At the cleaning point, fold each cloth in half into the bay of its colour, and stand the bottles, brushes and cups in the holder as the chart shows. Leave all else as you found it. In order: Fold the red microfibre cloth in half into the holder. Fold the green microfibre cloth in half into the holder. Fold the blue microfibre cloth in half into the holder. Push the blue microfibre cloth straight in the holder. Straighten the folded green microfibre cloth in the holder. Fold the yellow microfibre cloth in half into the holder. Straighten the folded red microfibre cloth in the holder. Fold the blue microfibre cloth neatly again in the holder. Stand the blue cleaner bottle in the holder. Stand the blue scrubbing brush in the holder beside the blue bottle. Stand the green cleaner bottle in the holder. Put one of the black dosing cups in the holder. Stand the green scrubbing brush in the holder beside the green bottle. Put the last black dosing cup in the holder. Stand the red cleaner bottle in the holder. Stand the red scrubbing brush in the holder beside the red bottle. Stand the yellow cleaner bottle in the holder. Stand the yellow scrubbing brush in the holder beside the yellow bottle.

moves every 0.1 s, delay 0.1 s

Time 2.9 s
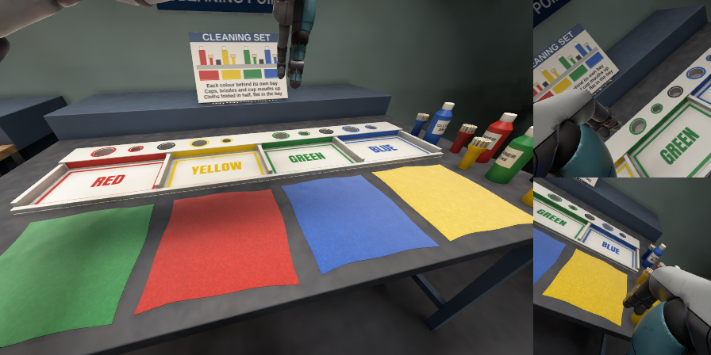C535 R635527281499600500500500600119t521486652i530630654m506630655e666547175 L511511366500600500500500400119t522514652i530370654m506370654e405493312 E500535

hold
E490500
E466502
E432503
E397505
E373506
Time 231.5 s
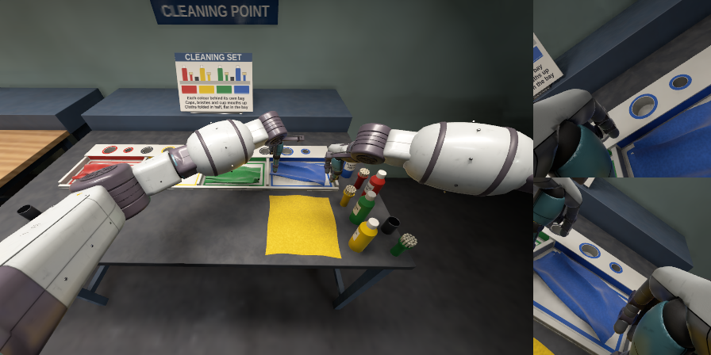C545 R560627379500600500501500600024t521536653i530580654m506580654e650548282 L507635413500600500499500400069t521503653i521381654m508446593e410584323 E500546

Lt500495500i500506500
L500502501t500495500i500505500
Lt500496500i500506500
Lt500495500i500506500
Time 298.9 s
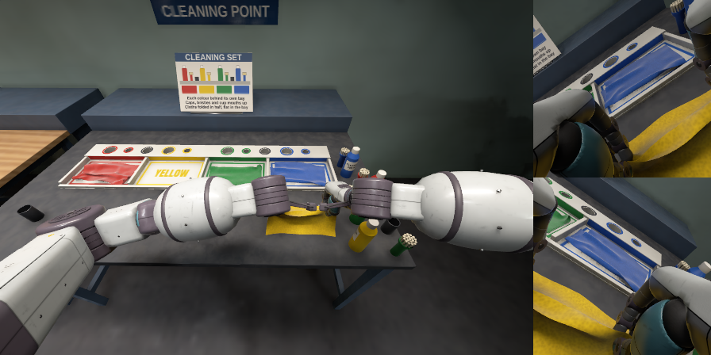C545 R552637345500600500504500600000t523553650i531571653m506569652e655555273 L506636348500600500495500400000t523449651i531431654m506432653e392600306 E500546

R493472508499499500500 L494472506e499486507
R490474510 L490474509500499501500e496485506
R488476511500499500500 L488476510e494486505
R486476513500499500500 L486477511500499500500e492487503
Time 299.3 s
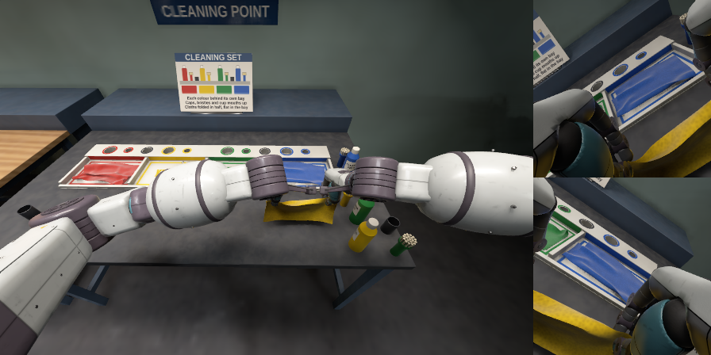C545 R550626349500600499503501600000t523553650i531571654m506569652e654551276 L504625350499600499496499400000t523449651i531431654m506432653e391595309 E500546

R485477513500499500500i499488496 L485476512499499500500e490486502
R485476514500499500500 L484477512499499500500e490486502
R486478513 L486478512500499500500e491486502
R489482510500499500500 L489483510
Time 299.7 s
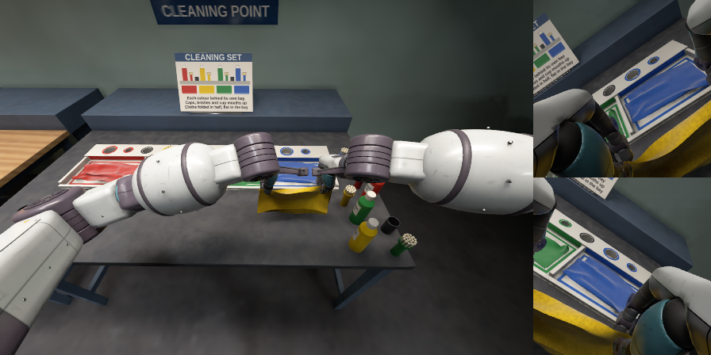C545 R544616354500600499502501600000t523553650i530571654m506569652e650548282 L498615355499600499498499400000t523449651i531431654m506432653e388589310 E500546

R492487508500499500500 L492487507500499500500
R496494504 L495493504
hold
hold
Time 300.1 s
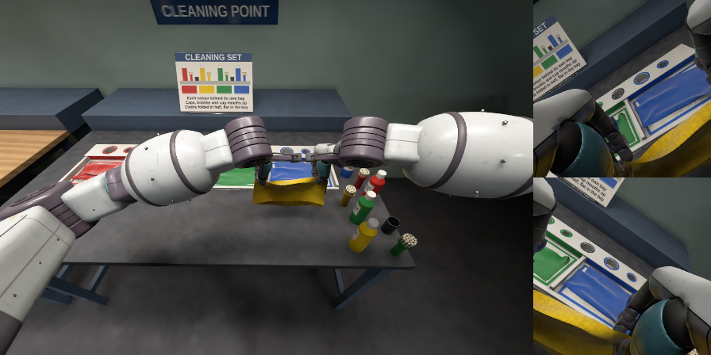C545 R540610357500600499500501600000t523553650i530571654m506569652e648545286 L495610358500600499499499400000t523449651i531431654m506432653e385586310 E500546

hold
hold
hold
hold
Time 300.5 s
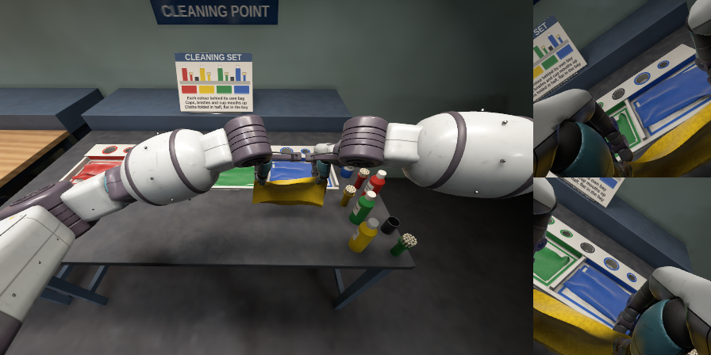C545 R540610357500600499500501600000t523553650i530571654m506569652e648546286 L494609358500600499499499400000t523449651i531431654m506432653e385586310 E500546

R500500500
hold
hold
B500502500
